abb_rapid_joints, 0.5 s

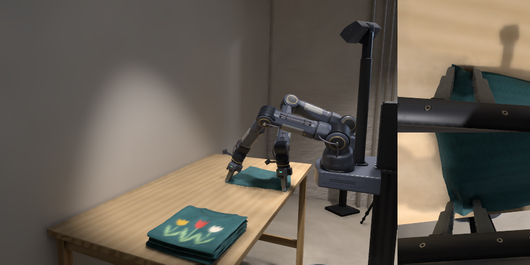R joints -23 76 24 97 -58 47 89, 321 103 17, -10 -4 -99, -1 -100 4, 28. L joints 4 73 19 72 -79 33 61, 659 91 19, 42 -5 -91, -1 -100 5, 28. Torso joints 585. Base. Camera -95 1880 604, 46 -87 -16, -88 -47 0
T_ROB_R: MoveAbsJ [-23.3,75.5,24.4,96.6,-57.9,47.3,89.5], vmax, fine, tool0;
T_ROB_R: g_MoveTo 27.9;
T_ROB_L: MoveAbsJ [4.3,73.0,18.6,71.7,-78.6,32.7,61.2], vmax, fine, tool0;
T_ROB_L: g_MoveTo 27.6;
Set_torso [585.0];
Set_base [0.0,0.0,0.0];

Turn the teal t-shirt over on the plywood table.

T_ROB_R: MoveAbsJ [-22.8,75.4,23.8,97.4,-58.2,47.0,89.3], vmax, fine, tool0;
T_ROB_R: g_MoveTo 9.6;
T_ROB_L: MoveAbsJ [4.0,73.7,19.1,70.8,-77.6,33.4,60.4], vmax, fine, tool0;
T_ROB_L: g_MoveTo 7.2;
Set_base [-0.1,-0.2,0.0];
